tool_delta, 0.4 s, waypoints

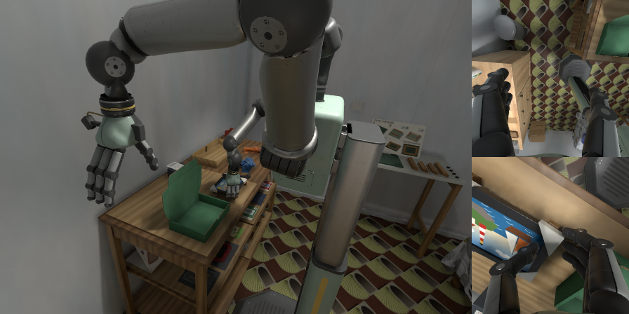R 17 738 1089, -3 98 19, 16 19 -97, 38, tips 0 -28 145, 23 27 147, 0 27 147, -23 27 146. L -217 275 439, 0 100 0, 40 0 92, 126, tips 0 76 145, 23 -74 147, 0 -74 147, -23 -74 147. Base. Camera 798, 3 43 90, 100 -6 0

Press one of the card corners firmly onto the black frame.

R499501498500500500499t500501500i500500500m500500500r500500500 L500500500 B500500500
